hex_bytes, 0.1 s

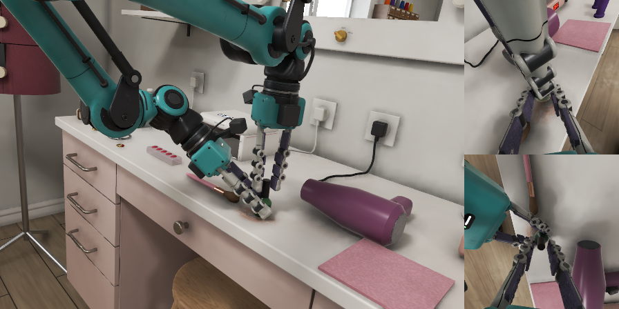R 93 246 646, -1 100 0, 92 1 40, 27. L 89 295 645, 76 64 -5, -7 0 -100, 31. Camera 319, 3 30 95, 99 -11 0

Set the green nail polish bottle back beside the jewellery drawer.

8027FE7AC800800800C4B800800800800800800FF8
